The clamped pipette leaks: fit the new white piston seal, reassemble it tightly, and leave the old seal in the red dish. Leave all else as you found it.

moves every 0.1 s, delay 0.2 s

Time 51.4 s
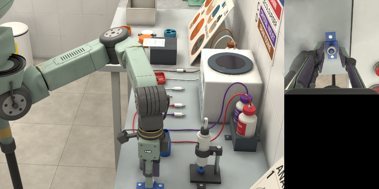C532 R499696460500600500484500401034e475640547

hold
hold
hold
hold
hold
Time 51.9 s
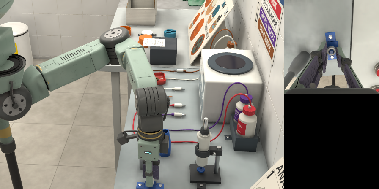C532 R499697460500600500484500401019e475640547

hold
R500499500500500500490
R500493500
R500484500
R501469501
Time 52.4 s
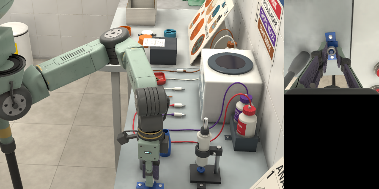C532 R499696460500600500484500401018e475640547

R502455501
R504443501
R507438502
R513436504
R520439506
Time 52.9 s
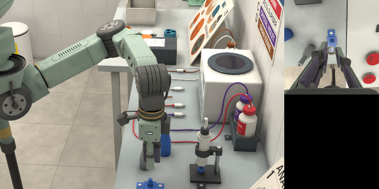C532 R500679461500600500484500401018e473632546

R533450510
R546464514
R557481517
R560496519
R549504516
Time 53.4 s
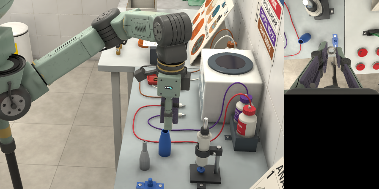C532 R513650465500600500484500401018e472621538

R536504512
R520502506
hold
hold
hold
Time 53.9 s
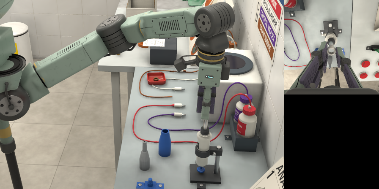C532 R535649471500600500484500401018e476623530

hold
hold
R501501500
hold
R500501499
hold
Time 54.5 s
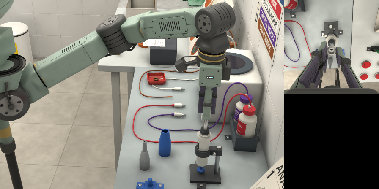C532 R535650471500600500484500401018e476623530

R500500500
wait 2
R499501500
R499504500
R500508500
R500513500
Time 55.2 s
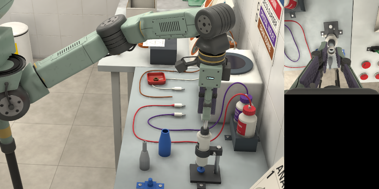C532 R535650471500600500484500401018e476623530

R500517500
R500518500
R500515500
R500510500
hold
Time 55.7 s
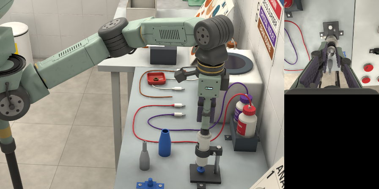C532 R535658471500600500484500401018e476626533

R500501500
hold
hold
R500501500500500500516
hold
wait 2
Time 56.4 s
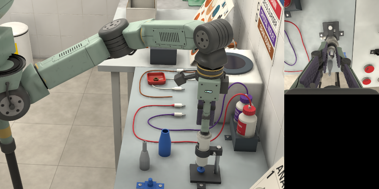C532 R535659471500600500484500401021e477628534

hold
hold
R500492500
R500478500
R498471500500500500512
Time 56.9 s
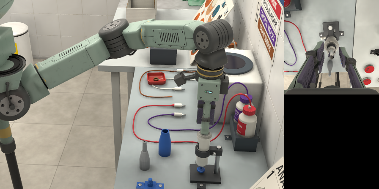C532 R535659471500600500484500401034e477628534

R493476501
R482491504e492492512
R467508507e488499530
R453521510
R444529511
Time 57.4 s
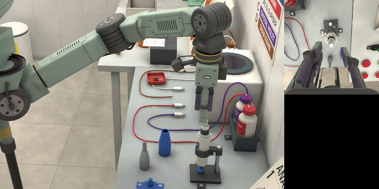C532 R532650472500600500484500401046e474622533

R441533511
R441536512
R451536510
R467534507
R484525503
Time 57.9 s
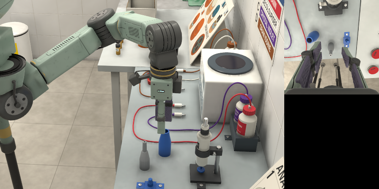C532 R504664477502600500484500401046e465628555

R494513501
hold
hold
hold
R500515500
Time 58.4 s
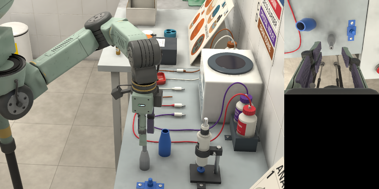C532 R495674479501600500484500401046e463633561

R500530500e501512504
R500547500e502519506
R500552500
R499547501
R500533501
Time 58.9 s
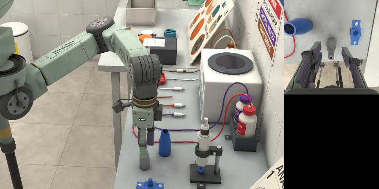C532 R495688479500600500484500401046e463637562

R500516500
hold
hold
R500500500
R500500500500500500468
hold
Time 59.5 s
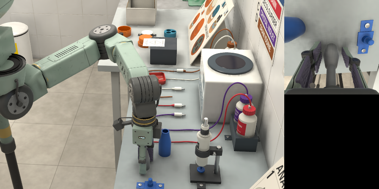C532 R495700479500600500484500401046e464644564

hold
hold
hold
hold
hold
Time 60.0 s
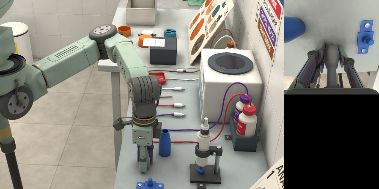C532 R495700479500600500484500401028e464644564

hold
R500498500
R500487500500498500500
R500475500500493500500
R500468500500476500500
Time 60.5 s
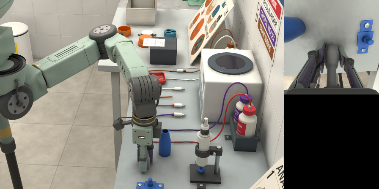C532 R495699479500600500484500401028e464644564

R501468500500458500500
R501468500500448500500
R501469500500446500500
R502469500499446500500e491474495
R502470499499446500500e494481495
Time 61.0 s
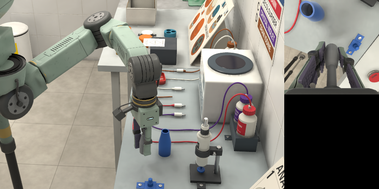C532 R495683479500600500544500410028e462633563

R503469499500445500500e499490495
R503470499500446501500e498487493
R504470499500446501500e499489493
R505470499500446500500e499487492
R506471499500447500500e500488491
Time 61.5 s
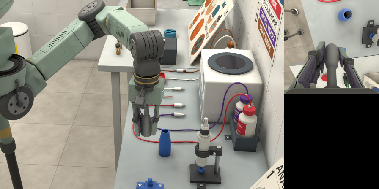C532 R497667479500600500599500486028e459623560

R507471499500446500500e501489490
R509471498500446500500e500488489
R511471498500446500500e503489487
R513472497500445500500e503488485
R516474497500446500500e505490484
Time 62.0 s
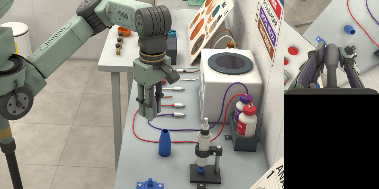C532 R501650478500600500560500580028e459615554

R519478496501446500500e507492482
R522482496501447500500e507492481
R527487495500445499500e509495479
R529492495500445499500e510498479
R530498494500445500500e510498479
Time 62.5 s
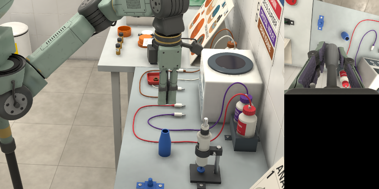C532 R510640477499600500478500598028e462611546

R531501494500445500500e512502479
R530504494500446499500e511503480
R529508494500446499500
R527512495500445499500
R523516495500448499500
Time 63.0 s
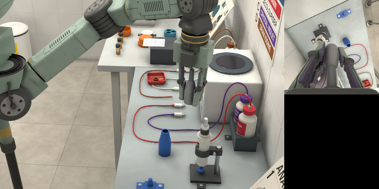C532 R526639473499600500406500535028e467612535

R517521497500455500500
R510522498500465500500
R504515500500480499500
R501505500
R500500500500499500500
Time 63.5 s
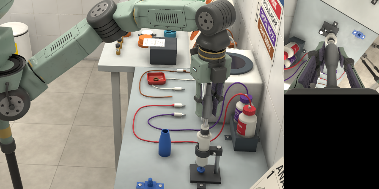C532 R535649472500600500409500458028e470612529

hold
hold
R500513500
R500524500
R501526501
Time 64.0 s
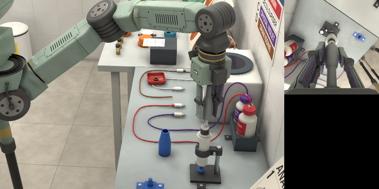C532 R535649472500600500410500457028e470612529

R500519500
R500515499
R500514500
R500508501
R500503500
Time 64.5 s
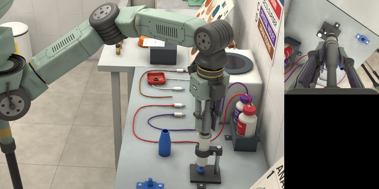C532 R535661472500600500410500457028e471616533

hold
hold
R500503500500523500500
R500503500500546500500
R500503500500558500500
R500503500500559500500
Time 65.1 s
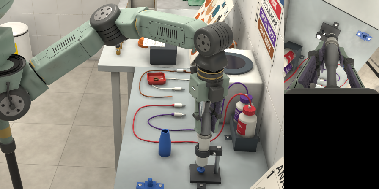C532 R535661472500600500401500486028e472618533

R500503500500559500500
R500503500500559500500
R500503500500559500500
R500503500500558500500
R500503500500558500500
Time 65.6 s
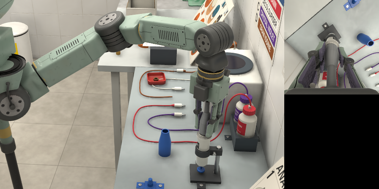C532 R535661472500600500430500572028e474622534

R499503500500559500500
R499503500500559500500
R499503500500559500500
R499503500500560500500
R499503501500559500500e505512501
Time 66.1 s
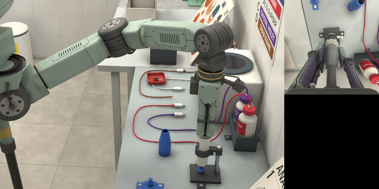C532 R535661471500600500537500593028e476628534

R500503501500560500500e502506501
R500503501500559500500e499500502
R500503501500559500500
R500503501501560500500
R500503501501559500500e499499501
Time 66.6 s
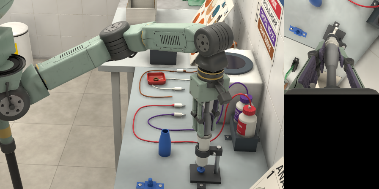C532 R535661471500600500597500526028e477630534

R500503501500559500500
R500503501500559500500e499500502
R500503501500559500500
R501503501500560500500
R501503501500559499500e499498502
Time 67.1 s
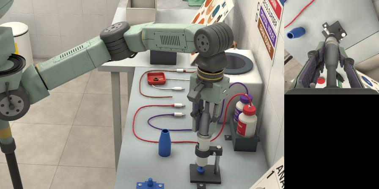C532 R535661471500600500571500429028e477630534

R501503501500559499500
R501503500500560500500
R501503500500559500500
R501502500500556500500
R501502500500537500500
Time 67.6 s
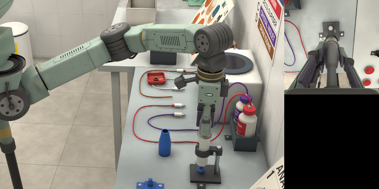C532 R535662471500600500475500403028e478631534

hold
hold
hold
R501502500500500500510
hold
hold
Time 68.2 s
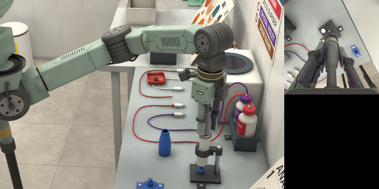C532 R535662471500600500438500422028e478632534

R500501500
hold
hold
R500500500500488500500
R500500500500466500500
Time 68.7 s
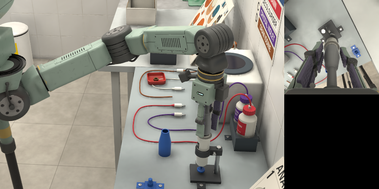C532 R535662471500600500438500422038e478633534

R500499500500449500500
R500499500500442500500
R500500500500441500500
R500500500500442500500
R500500500500442500500
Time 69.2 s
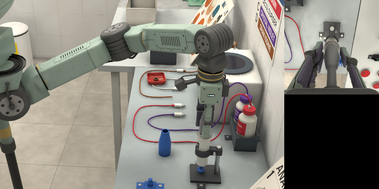C532 R535662471500600500505500400038e477630534

R500499500500441500500
R500500500500442500500
R500500500500441500500
R500500500500442500500
R500500500500441500500
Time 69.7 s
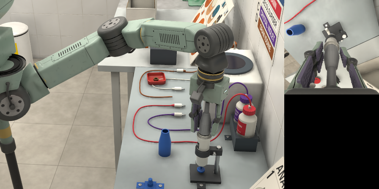C532 R535662471500600500588500453038e476626534

R500499500500442500500e493486500
R500499500499442500500
R500499500500441499500e496492500
R500500500500442500500e500500500
R500500500500442500500
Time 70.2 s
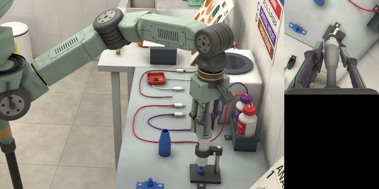C532 R535662472500600500578500563038e473620534

R500500500500441500500e500501500
R500500500500443500500
R500501500499443500500e500499500
R500499500500441500500e501502501
R500499500500442500500
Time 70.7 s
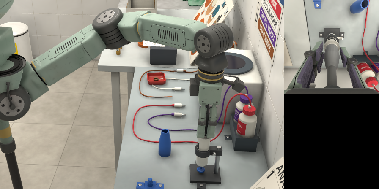C532 R535662471500600500496500600038e473620534

R500500500500441500500e500500500
R500500500500442500500e500502501
R500500500500442500500
R500500500500441500500e500501500
R500499500500441500500
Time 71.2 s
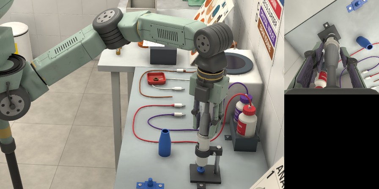C532 R535662471500600500412500548038e473620534

R500501500499441500500e499498500
R500499500500454500500
R500500500500477500500
R500500500500493500500
hold
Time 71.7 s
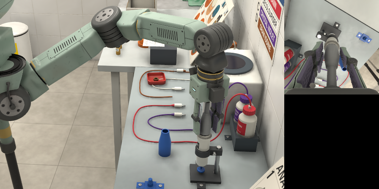C532 R535661471500600500409500459038e472618534

R500500500500500500476
hold
R500500500
hold
hold
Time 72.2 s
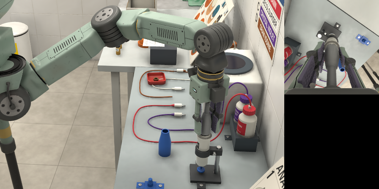C532 R535662471500600500410500456029e472618533

hold
hold
hold
R500500501500513500500
R500500501500535500500
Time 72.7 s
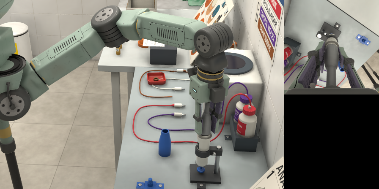C532 R535662471500600500410500457028e472618533

R500500501500551500500
R500500501500557500500
R500500501500558500500
R501500501500559500500
R501500500500559500500
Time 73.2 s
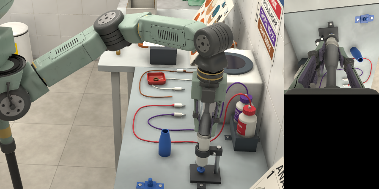C532 R535662471500600500404500527028e473621534

R501500500500557500500
R501500500500558500500
R501500500500558500500
R501500500500558499500
R501500500500558499500
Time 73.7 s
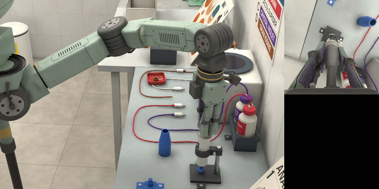C532 R535662471500600500476500597028e476626534

R501500500500559500500
R501500500500558500500
R501500500500558499500e500500500
R501500500500558499500
R500501500500558500500
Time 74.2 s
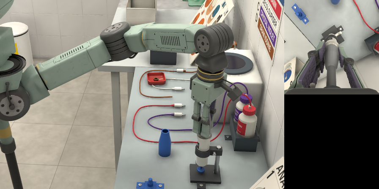C532 R535662472500600500571500570028e477630534

R500501500500559500500
R500501499500559500500e498495501
R500501500500558500500
R500501500500558499500
R500501500500560500500
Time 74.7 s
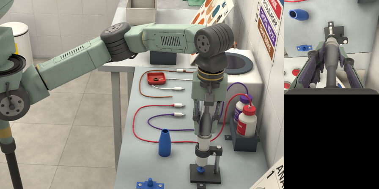C532 R535662472500600500594500465028e477630534

R500501500500559500500e499498500
R500501500500558500500
R500501500500558500500e499500501
R500501500500558500500
R500501500500558500500
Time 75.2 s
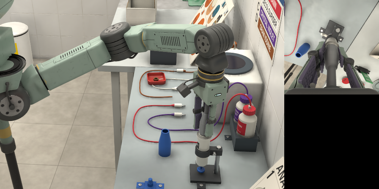C532 R535662471500600500525500403028e477630534

R500501500500557500500
R500501500500545500500
R500501501500525500500
hold
hold
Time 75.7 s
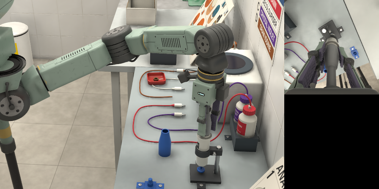C532 R535662471500600500438500422028e478633534

hold
R500501501500499500510
hold
hold
hold
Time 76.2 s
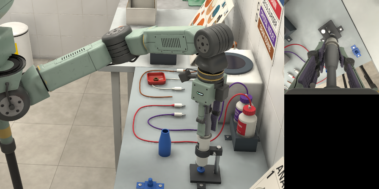C532 R535662472500600500437500422032e478633534

R500500499500488500500
R500500499500466500500
R500499500500448500500
R500499500500443500500
R500500500500441500500
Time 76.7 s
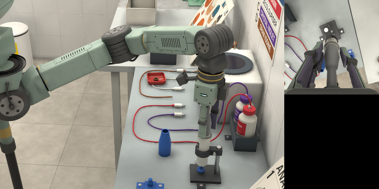C532 R535662471500600500464500407038e478632534

R500500500499442500500
R500500500500442500500
R500499500500442500500
R500500499500441500500
R500500500500442500500
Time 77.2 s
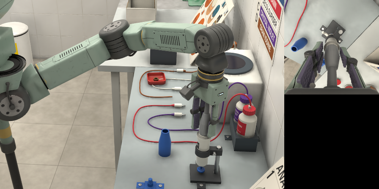C532 R535662471500600500571500429038e476628534

R500500500500441500500
R500500500500441500500
R500500501500441500500
R500499500500442500500
R500500500500442500500
